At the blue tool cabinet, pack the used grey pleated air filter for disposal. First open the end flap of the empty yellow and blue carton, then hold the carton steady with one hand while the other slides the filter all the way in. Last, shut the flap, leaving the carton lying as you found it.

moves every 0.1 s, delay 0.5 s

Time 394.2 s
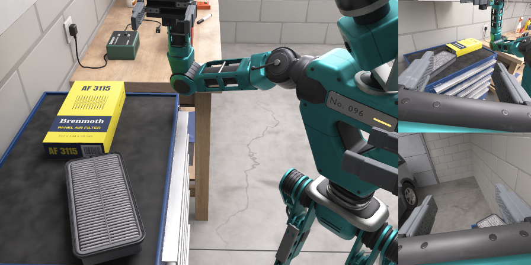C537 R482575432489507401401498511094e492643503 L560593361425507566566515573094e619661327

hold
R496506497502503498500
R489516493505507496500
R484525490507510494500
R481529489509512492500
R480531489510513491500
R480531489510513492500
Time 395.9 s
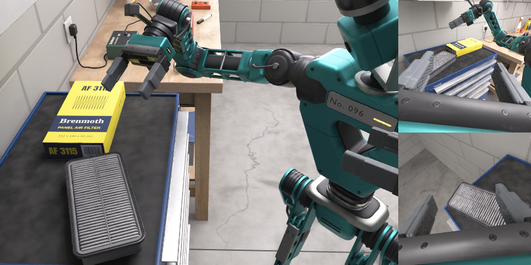C537 R460609419454549426421515559094e495632513 L560593361425507566566515573094e619661327

R483530490510513492500
R483530490510513492500
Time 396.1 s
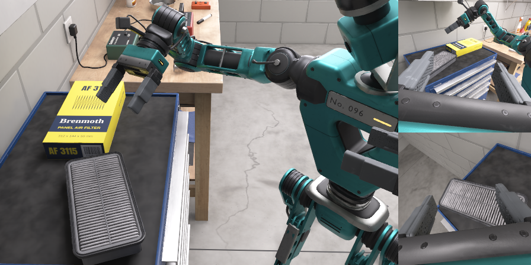C537 R455616418450558435428515568094e493630510 L560593361425507566566515573094e619661327

R484530490509513492500
R484529490509513492500
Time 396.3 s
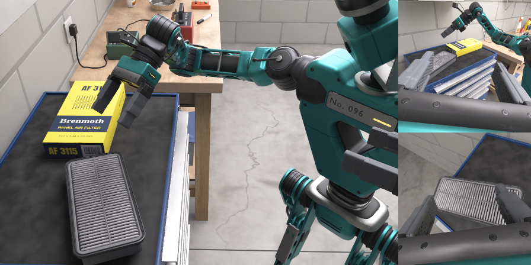C537 R451622415448565445437514576094e489632503 L559593361425507566566515573094e618661327

R486525492508511493500
R489520494507508495500
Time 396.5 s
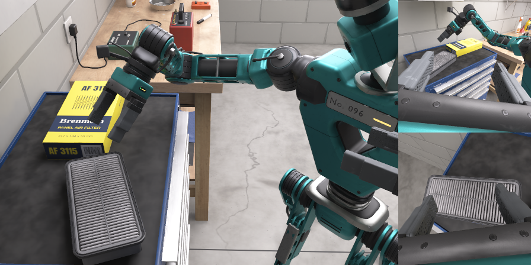C537 R447629413448573455446512583094e487634495 L560593361425507566566515573094e619661327

R493512497504505497500
hold
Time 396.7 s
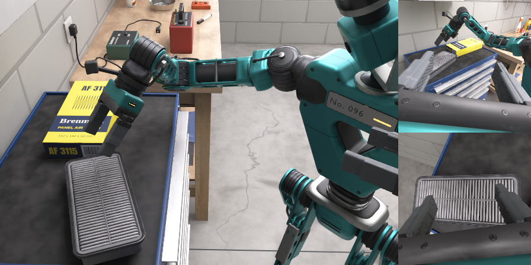C537 R444636411449579466455509589094e485636488 L560593361425507566566515573094e618661327

R500500500500501500500
hold
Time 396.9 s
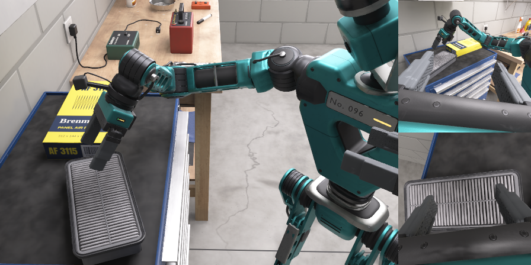C537 R440642409451584476463506593094e483636482 L559593361425507566566515573094e619661327

hold
R500507501
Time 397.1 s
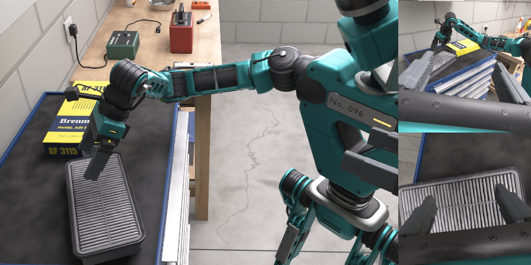C537 R439645408452586481468503595094e483637479 L560593361425507566566515573094e619661327

R501516503
R501524506
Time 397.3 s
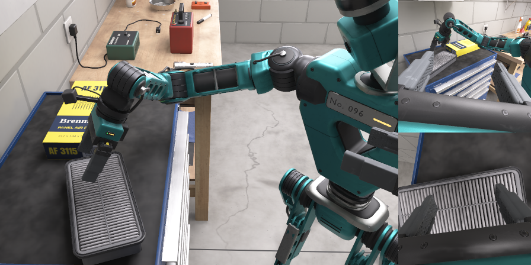C537 R439645408452586481468503595094e483637478 L560593361425507566566515573094e619661327

R501528507
R501525506
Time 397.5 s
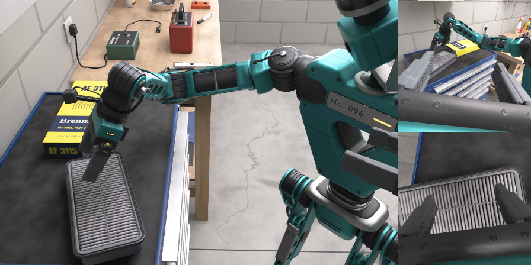C537 R439645408452586481469503595094e483637478 L560593361425507566566515573094e619661327

R501518503
R501513501
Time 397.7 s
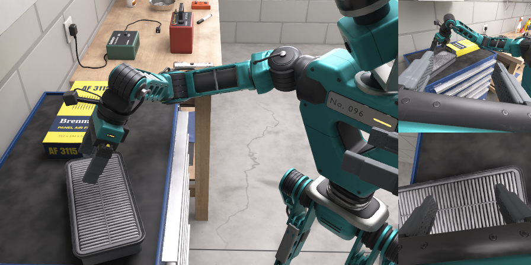C537 R439648409452586481468503595094e484638480 L560593361425507566566515573094e619661327

R500511501
R503507498500503500500
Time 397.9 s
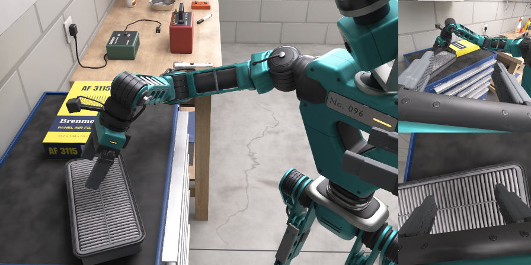C537 R439654410452586481468503595094e485640483 L560593361425507566566515573094e619661327

R508503494500507500500
R511503491500509499500
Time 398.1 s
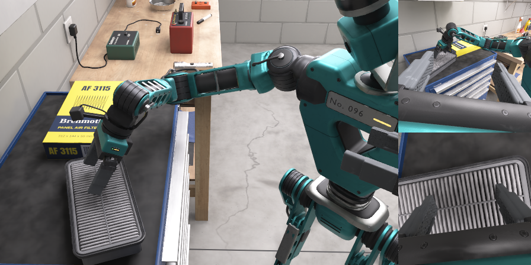C537 R439659411452586481468503595094e486642485 L560593361425507566566515573094e619661327

R512503490500510499500
R512503490500510499500e497498485
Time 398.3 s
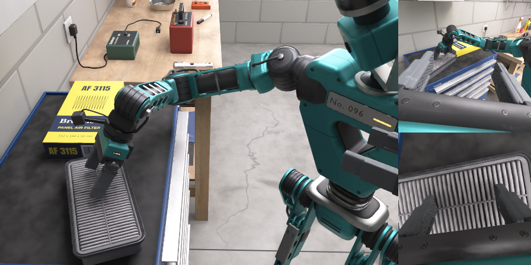C537 R439661411452586481468503595094e486642486 L560593361425507566566515573094e618661327

R512503490500510499500e496493487
R512503490500510499500e496492486
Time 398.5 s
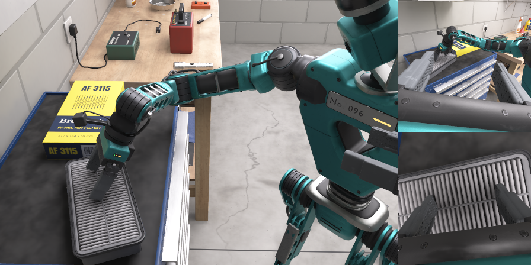C537 R441661410451585483473503596094e486643485 L560593362425507566566515573094e619661327

R512503489500510499500e496493485
R512503489500510500500e496492484
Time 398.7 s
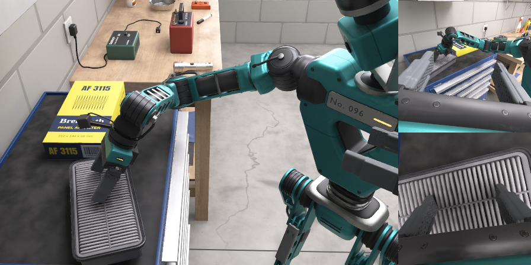C537 R443661409450586487481503598094e486644481 L560593361425507566566515573094e619661327

R512503489501510499500e497492483
R513503490501510499500e497491483
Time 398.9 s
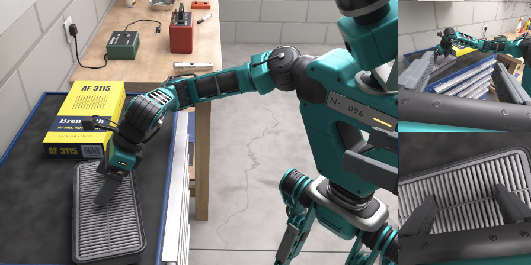C537 R445661407449586491488504599094e485642479 L560593361425507566566515573094e619661327

R513503489500510499500e498492483
R512503490501510499500e499494482
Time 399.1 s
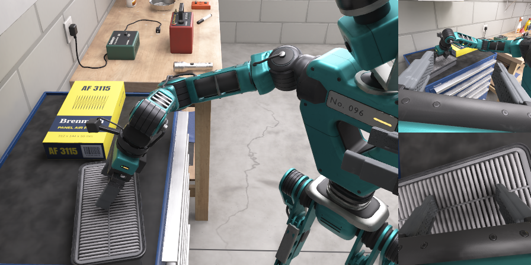C537 R448661404449586495496504600094e484641476 L560593361425507566566515573094e619661327

R511503490501509499500e500496481
R508495493501506499500e498489488
